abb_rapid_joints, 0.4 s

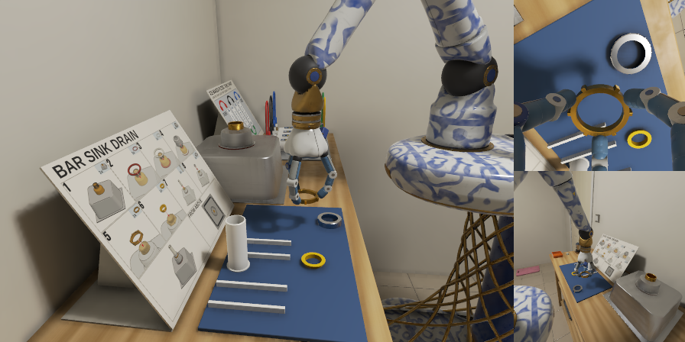R joints -33 32 -6 113 6 35 -103, 438 197 897, 1 1 -100, -57 82 0, 55, tips 0 -35 146, 31 18 146, -31 19 147. Torso joints 566. Base. Camera 433 873 1202, 15 -92 -35, -99 -15 -4
MoveAbsJ [-32.7,32.1,-6.4,113.1,6.2,34.6,-102.5], vmax, fine, tool0;
g_MoveTo 55.2;
Set_thumb [0.0,-34.6,146.4];
Set_index [30.9,17.8,146.3];
Set_middle [-31.4,18.5,146.6];
Set_torso [566.4];
Set_base [0.0,0.0,0.0];

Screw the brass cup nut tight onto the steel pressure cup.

MoveAbsJ [-18.7,29.4,-5.2,104.5,3.5,45.9,-119.5], vmax, fine, tool0;
g_MoveTo 40.2;
Set_thumb [0.0,-29.0,144.9];
Set_index [24.7,14.2,144.7];
Set_middle [-24.4,14.0,144.8];
Set_base [0.0,0.1,0.0];
